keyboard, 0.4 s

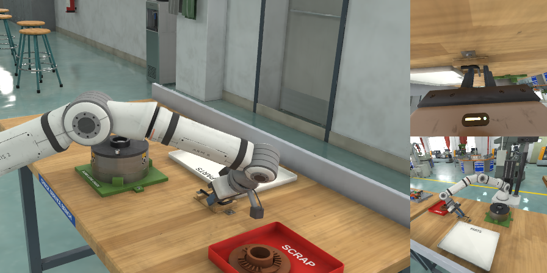R 48 556 1046, -40 71 58, -82 1 -57, 22. Camera 580, 1 35 94, 100 -4 0

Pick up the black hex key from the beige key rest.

> a1 w1 x22
